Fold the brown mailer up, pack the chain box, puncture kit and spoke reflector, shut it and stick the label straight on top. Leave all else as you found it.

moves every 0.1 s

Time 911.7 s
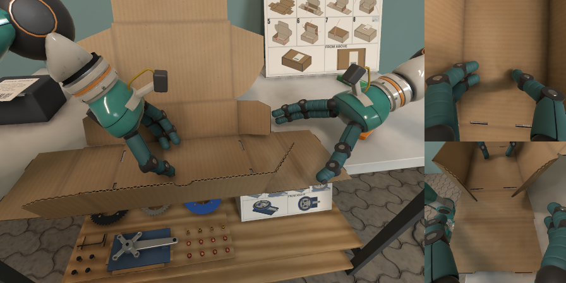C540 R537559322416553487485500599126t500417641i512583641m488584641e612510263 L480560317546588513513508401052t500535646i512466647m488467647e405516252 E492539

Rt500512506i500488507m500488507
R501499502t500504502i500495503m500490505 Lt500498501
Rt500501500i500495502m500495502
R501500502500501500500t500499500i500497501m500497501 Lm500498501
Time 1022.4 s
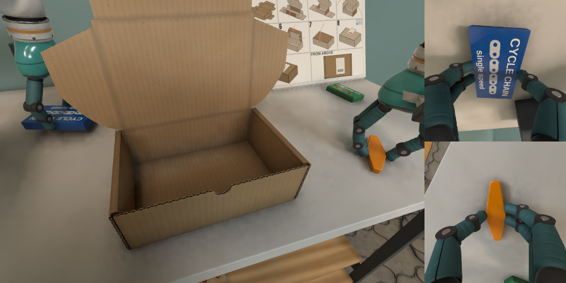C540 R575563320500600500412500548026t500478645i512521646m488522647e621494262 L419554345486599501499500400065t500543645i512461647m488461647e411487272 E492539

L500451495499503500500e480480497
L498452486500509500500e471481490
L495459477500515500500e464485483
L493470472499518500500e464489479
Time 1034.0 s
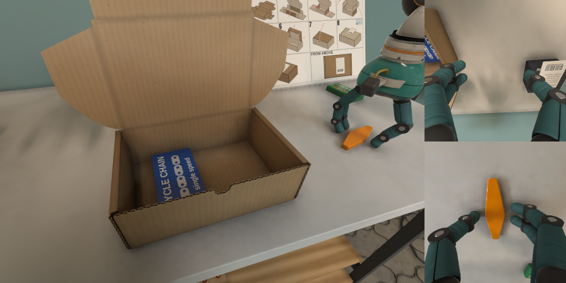C540 R573563333500600500439500580047t500468646i512531647m488531647e612497270 L429520292498599514401500486092t500555646i512446647m488446647e370467239 E492539

Rt500505500i500495500m500495500
Rt500505500i500495500m500495500
Rt500505500i500495500m500495500
Rt500505500i500495500m500495500
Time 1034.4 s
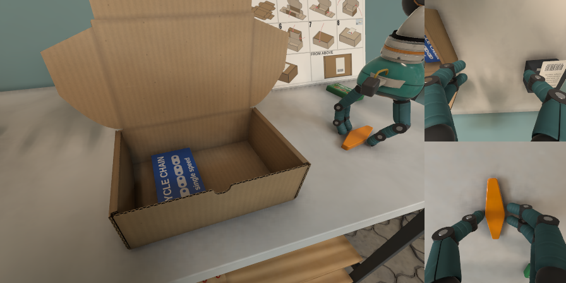C540 R573563333500600500439500580035t500474646i512526647m488525647e612497270 L429520292498599514401500486092t500555646i512446647m488446647e370467239 E492539

Rt500505500i500495500m500495500
Rt500505500i500495500m500495500
Rt500503500i500494500m500495500
Rt500504499i500497499m500497499
R500501500t500509497i500494498m500494498
R500502500t500514495i500491497m500491497
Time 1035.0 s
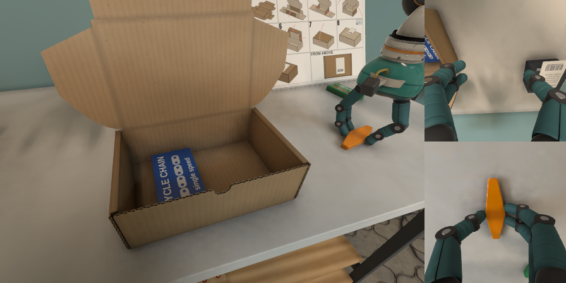C540 R573563333500600500440500580028t500477646i512522647m488522647e612497270 L429520292498599514401500486092t500555646i512446647m488446647e371467239 E492539

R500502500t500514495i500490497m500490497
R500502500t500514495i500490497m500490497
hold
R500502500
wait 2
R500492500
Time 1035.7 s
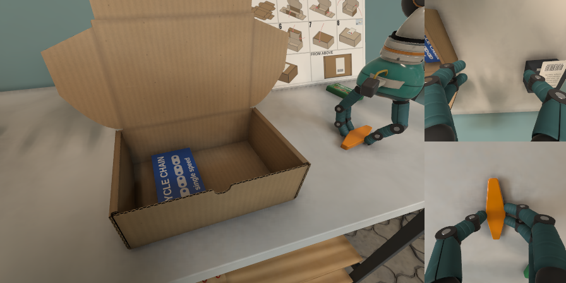C540 R573563333500600500439500580026t500478645i512521647m488521647e612497270 L429520292498599514401500486092t500555646i512446647m488446647e371468239 E492539

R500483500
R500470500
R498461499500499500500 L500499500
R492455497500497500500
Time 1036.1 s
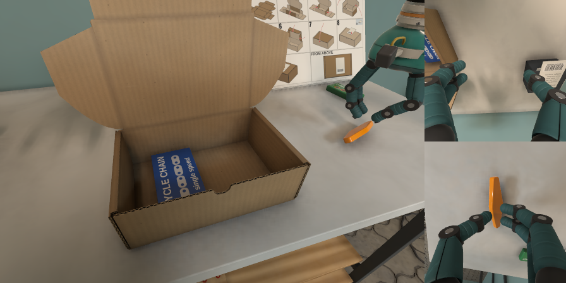C540 R573549333500600500439500579008t500489642i512514645m488514644e614492271 L429520292498599514401500486092t500555646i512446647m488446647e370467239 E492539

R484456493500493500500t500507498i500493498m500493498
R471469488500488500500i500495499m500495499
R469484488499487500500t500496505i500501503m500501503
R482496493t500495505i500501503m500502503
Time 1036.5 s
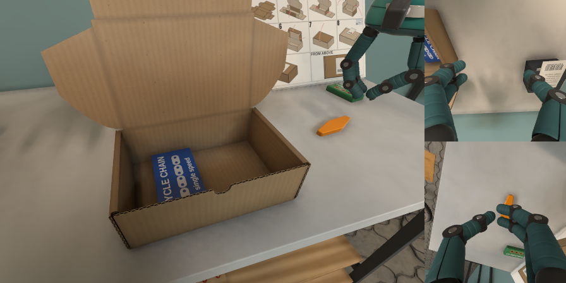C540 R562538329500600500427500568004t500490644i512511645m488511645e613488274 L429520292498599514401500486092t500555646i512446647m488446647e371467239 E492539

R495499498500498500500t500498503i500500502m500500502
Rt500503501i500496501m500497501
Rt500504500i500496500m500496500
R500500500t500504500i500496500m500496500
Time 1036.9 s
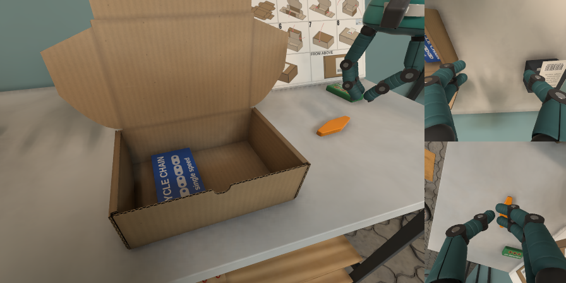C540 R562538329500600500427500568000t500492645i512508647m488509647e612488275 L429520292498599514401500486092t500555646i512446647m488446647e371467239 E492539

Rt500497502i500502502m500502502
Rt500479506i500521505m500522506
Rt500456506i500546505m500544505
Rt500443499i500553500m500555499
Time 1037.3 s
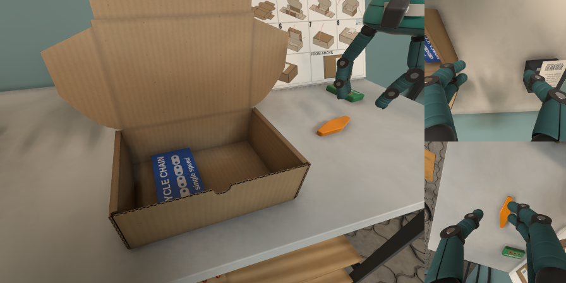C540 R562538329500600500427500568059t500462652i512538653m488538653e612488274 L429520292498599514401500486092t500555646i512446647m488446647e371467239 E492539

Rt500460496i500538497m500539496
Rt500474494i500526494m500526494
Rt500488496i500515496m500513496
Rt500494498i500509497
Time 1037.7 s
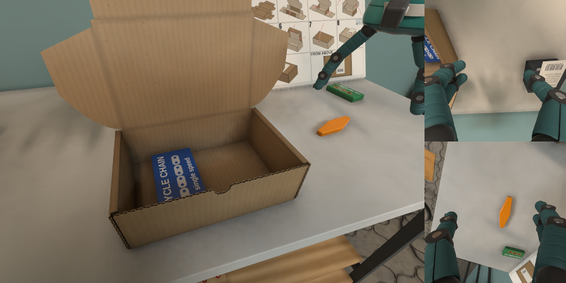C540 R562538329500600500427500568126t500427646i512572648m488572647e612488274 L429520292498599514401500486092t500555646i512446647m488446647e371467239 E492539

Rt500499499i500502499m500501499
R500501501t500509499i500491499m500491499
R500501502500501500500t500511499i500489499m500489499
R501502503500502500500t500511499i500490499m500490499
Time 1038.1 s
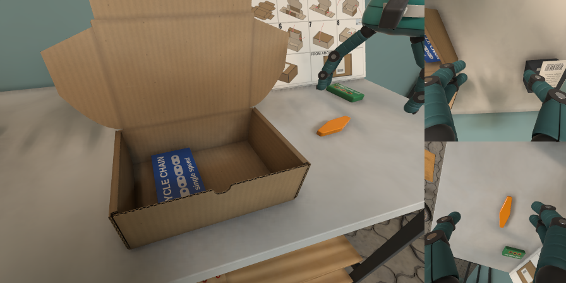C540 R562538329500600500428500569110t500436646i512563647m488563647e612488275 L429520292498599514401500486092t500555646i512446647m488446647e371467239 E492539

R501503504500502500500t500508500i500490500m500489500
R501504505500502500500t500506500i500488500m500488500
R501503506500503500500t500505500i500488500m500488500
R502504507500503500500t500506500i500489500m500488499
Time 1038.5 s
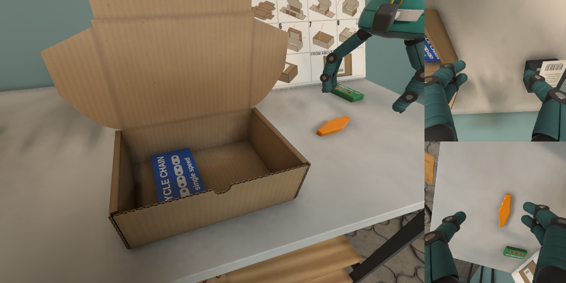C540 R562539331500600500430500572089t500444646i512550647m488549646e611489275 L429520292498599514401500486092t500555646i512446647m488446647e371467239 E492539

R502504507500504500500t500507500i500488494m500488493
R502505508500504500500t500508500i500488490m500487488
R502505509500504500500t500508499i500487485m500488486
R502506509500504500500t500509495i500490489m500496493
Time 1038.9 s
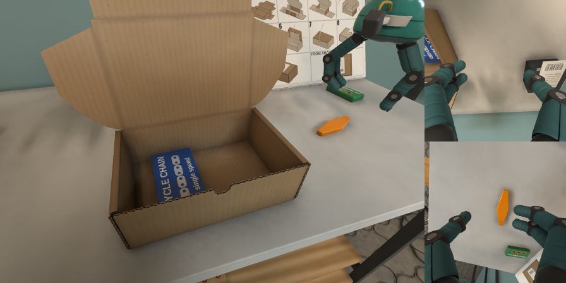C540 R563541334500600500434500575065t500452646i512535637m488534635e609490276 L429520292498599514401500486092t500555646i512446647m488446647e371467239 E492539

R502505509500505500500t500509492i500497494m500497496
R502505509501505500500t500510488i500498498m500497498
R502505508501504500500t500511491m500500499
R502505507500503500500t500505500i500497499m500499499
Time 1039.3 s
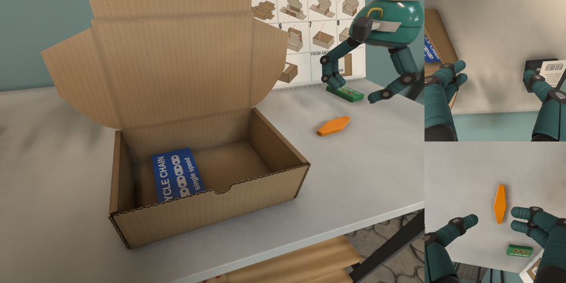C540 R564544339500600500440500580046t500467633i512530631m488531631e608491278 L429520292498599514401500486092t500555646i512446647m488446647e371467239 E492539

R501504507500503500500t500497503i500499500
R501504506500503500500t500499497
R501503505500503500500t500503493m500499500
R501503504500502500500t500502496
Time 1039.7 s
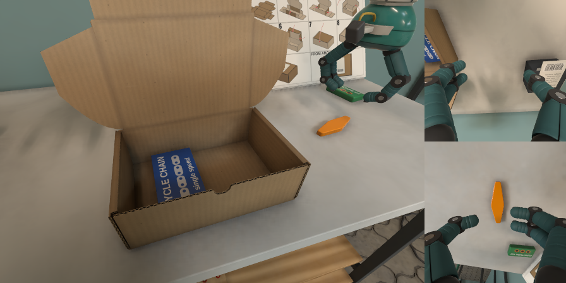C540 R564545341500600500443500582046t500467632i512529630m488530631e606491279 L429520292498599514401500486092t500555646i512446647m488446647e371467239 E492539

R501502504500502500500t500501500i500498500m500497500
R501502503t500502499i500501500m500499500
R500501502500501500500t500501499i500499500m500499500
R500501502t500499498i500501500m500501500
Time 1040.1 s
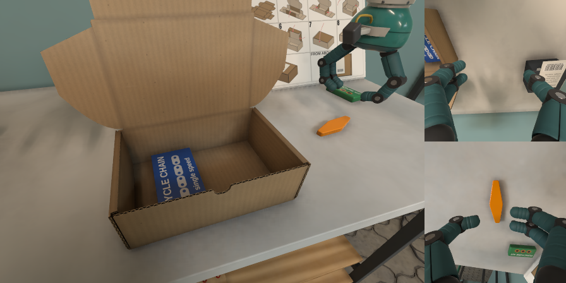C540 R565546342500600499445500583043t500469630i512528630m488528631e605491279 L429520292498599514401500486092t500555646i512446647m488446647e371467239 E492539

Rt500501499
Rt500501500
hold
hold
R501506500
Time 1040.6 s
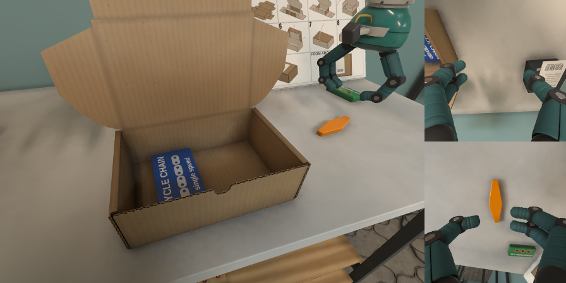C540 R565546342500600500445500583043t500469630i512529630m488529631e604491280 L429520292498599514401500486092t500555646i512446647m488446647e371467239 E492539

R502515502
R503525503
R503531504
R502530503
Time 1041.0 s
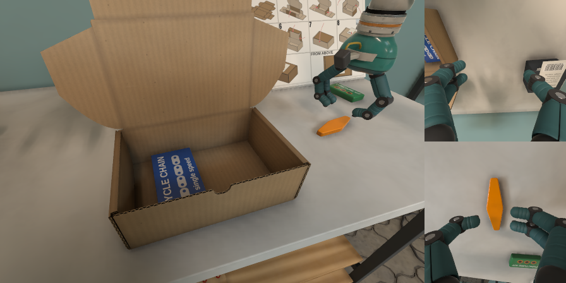C540 R566558344500600499445501583043t500469630i512529630m488529631e603495279 L429520292498599514401500486092t500555646i512446647m488446647e371467239 E492539

R501524502
R501519501
R501515500
R500509500
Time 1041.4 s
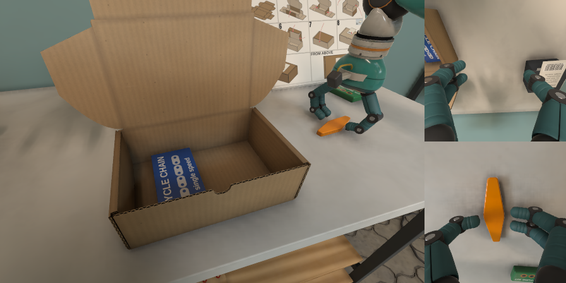C540 R566565344500600499445500583043t500469630i512529630m488529631e601499279 L429520292498599514401500486092t500555646i512446647m488446647e371467239 E492539

hold
R500501500
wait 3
R500500500
R500501500
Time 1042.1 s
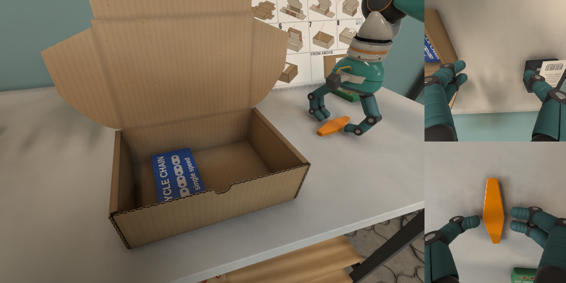C540 R566566344500600500445500583043t500469630i512529630m488529631e601499278 L429520292498599514401500486092t500555646i512446647m488446647e371467239 E492539

R500502500
hold
R500501500
R500501500
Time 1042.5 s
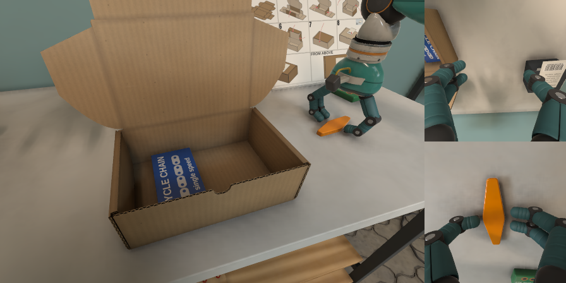C540 R566566344500600500445500583043t500469630i512529630m488529631e600500278 L429520292498599514401500486092t500555646i512446647m488446647e371467239 E492539

R500502500t500502500i500498500m500498500
Rt500506500i500495500m500495500
hold
Ri500495500m500495500
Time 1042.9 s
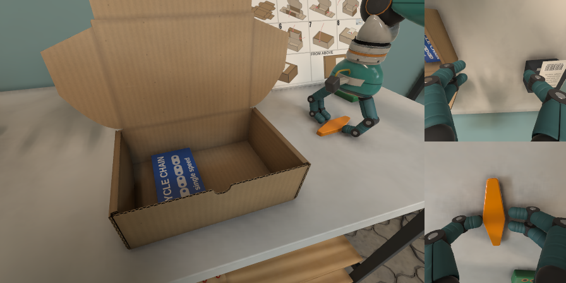C540 R566567344500600500445500583035t500474630i512525630m488526631e600500278 L429520292498599514401500486092t500555646i512446647m488446647e371467239 E492539

Rt500502500i500495500m500495500
Rt500502500i500495500m500495500
Rt500503500i500495500m500495500
Rt500499499i500499500m500499500
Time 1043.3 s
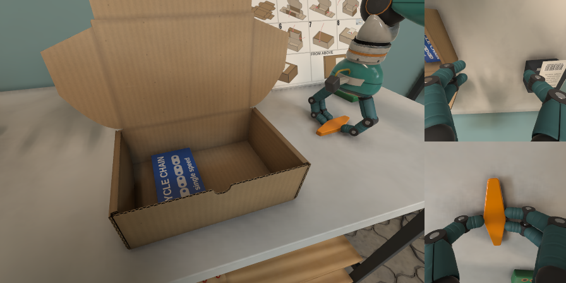C540 R566567344500600500445500583028t500476630i512521631m488521631e600500278 L429520292498599514401500486092t500555646i512446647m488446647e371467239 E492539

R500501500t500501498i500499499m500499499
Rt500502498i500498499m500498499
hold
R500501500t500504499i500497499m500497499
hold
hold
R500501500
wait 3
R500498500
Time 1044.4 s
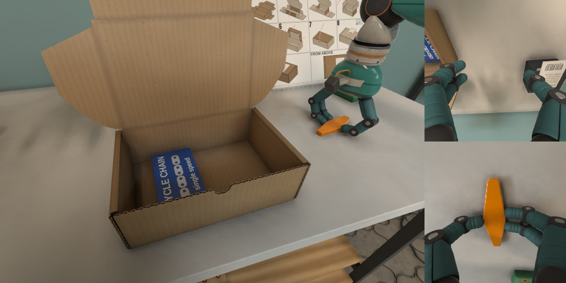C540 R566567344500600500445500583028t500476629i512520630m488520630e600500278 L429520292498599514401500486092t500555646i512446647m488446647e371467239 E492539

R500495500
R500492500
R500491500
R500492500
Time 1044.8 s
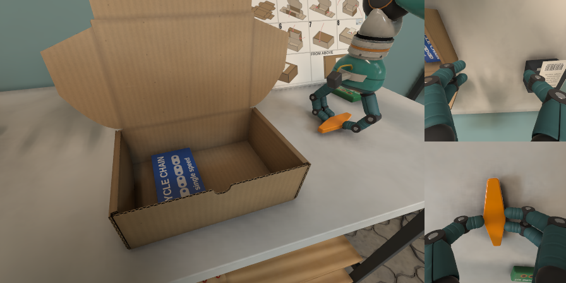C540 R566564344500600500445500583028t500476629i512520630m488520630e601499278 L429520292498599514401500486092t500555646i512446647m488446647e371467239 E492539

R500492500
R500493500
R500494500
R500496500
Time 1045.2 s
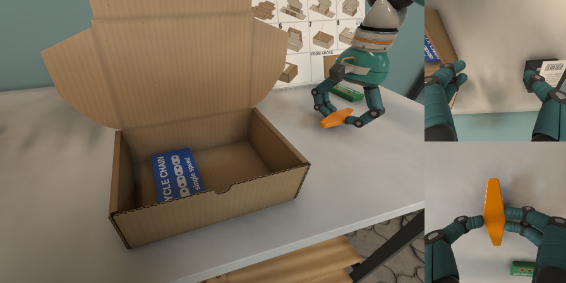C540 R566562344500600500445500583028t500476629i512520630m488520630e602498279 L429520292498599514401500486092t500555646i512446647m488446647e371467239 E492539

hold
hold
hold
R500488500
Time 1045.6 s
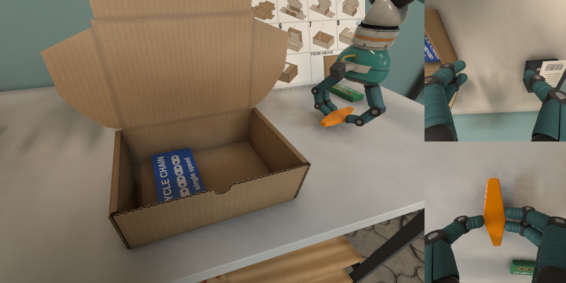C540 R566561344500600499445500583028t500476629i512520630m488520630e602498279 L429520292498599514401500486092t500555646i512446647m488446647e371467239 E492539

R500476500
R499468501
R498465502500498500500
R494464509500494500500
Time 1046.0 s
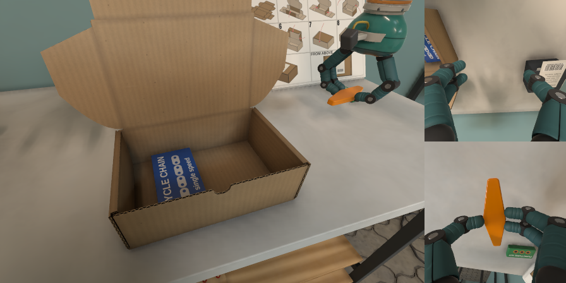C540 R566547345500600500443500582028t500476629i512520630m488520630e603493280 L429520292498599514401500486092t500555646i512446647m488446647e371467239 E492539

R490465518500489500500
R485470524499485500500
R483476528500482500500
R483481527500481500500
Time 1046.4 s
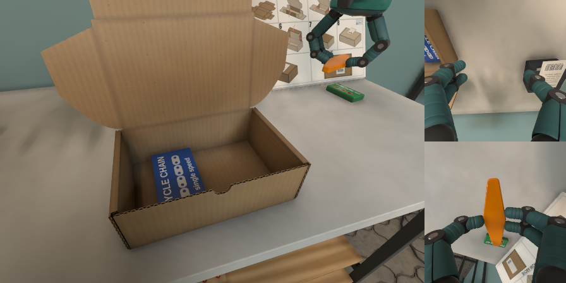C540 R559535356499600500425500567028t500476629i512520630m488520630e594485288 L429520292498599514401500486092t500555646i512446647m488446647e371467239 E492539

R485483524500481500500
R488485514500481499500
R493487501501482499500
R502490481501483500500
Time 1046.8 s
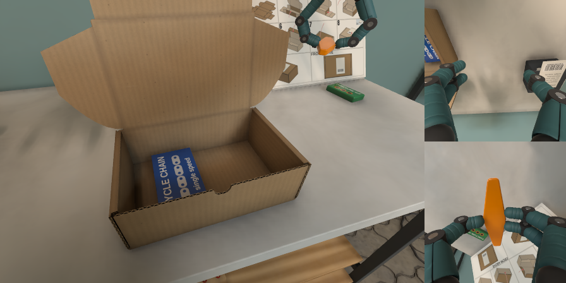C540 R555528359500600500410500544028t500476629i512521630m488520630e586479293 L429520292498599514401500486092t500555646i512446647m488446647e371467239 E492539

R511494463501485500500
R516497452500487500500
R517497448499489500500e548503471
R517498448499490500500
